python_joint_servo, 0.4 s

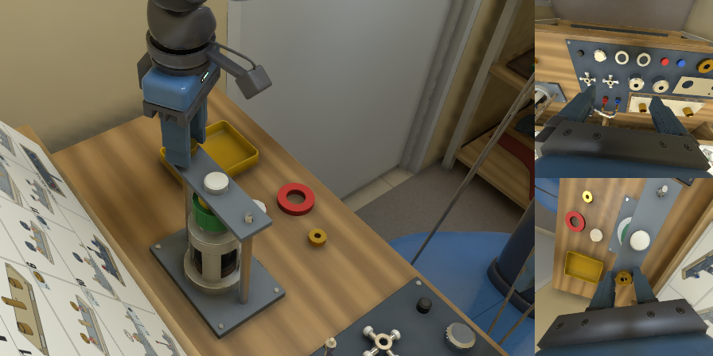R joints -4 48 52 0 -100 56, 692 -171 200, 0 0 -100, 79 62 0, 33. L joints 1 0 123 0 -107 -1, 467 221 184, 28 0 -96, 0 100 0, 94. Torso joints 757. Base. Camera 916 297 703, -41 -54 -73, -84 54 6
right.servo_j([-0.074, 0.838, 0.902, 0.000, -1.740, 0.981])
right.gripper.move(0.033)
left.servo_j([0.017, 0.003, 2.139, 0.005, -1.863, -0.017])
left.gripper.move(0.094)
torso.move(0.757)
base.move(0.000, 0.000, 0.000)

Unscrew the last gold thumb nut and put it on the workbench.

right.servo_j([-0.073, 0.842, 0.895, 0.000, -1.739, 1.867])
